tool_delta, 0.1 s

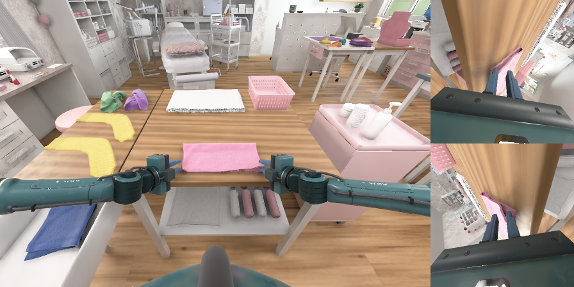R 168 450 414, -32 50 80, 1 85 -53, 18. L -134 445 408, 35 50 79, -1 -84 54, 18. Base. Head 0 40. Camera 1280, 0 64 76, 100 0 0

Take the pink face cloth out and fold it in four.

R500500485500500500500 L500500485500500500500 B500500500
